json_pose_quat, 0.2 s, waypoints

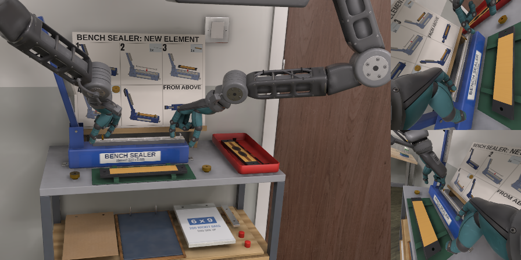R 174 68 103, 2 26 -97, 76 62 18, 37, tips 15 11 124, 15 82 126, 6 44 75, -10 40 66. L 204 299 106, 25 33 -91, -79 61 1, 37, tips 15 -11 125, 15 -82 126, 6 -44 74, -10 -40 66. Base. Camera -1015 331 504, 93 -23 -29, -23 -97 4
{"right": {"position": [0.174, 0.068, 0.103], "rotation": [0.047, -0.417, -0.900, -0.122], "gripper": 0.037, "thumb": [0.015, 0.011, 0.124], "index": [0.015, 0.082, 0.126], "middle": [0.006, 0.044, 0.075], "ring": [-0.010, 0.040, 0.066]}, "left": {"position": [0.204, 0.299, 0.106], "rotation": [0.189, -0.430, 0.877, 0.096], "gripper": 0.037, "thumb": [0.015, -0.011, 0.125], "index": [0.015, -0.082, 0.126], "middle": [0.006, -0.044, 0.074], "ring": [-0.010, -0.040, 0.066]}, "base": [0.000, 0.000, 0.000]}

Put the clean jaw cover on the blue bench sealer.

{"right": {"position": [0.154, 0.072, 0.074], "rotation": [0.093, -0.584, -0.796, -0.128]}, "left": {"position": [0.186, 0.294, 0.088], "rotation": [0.138, -0.611, 0.769, 0.129]}}
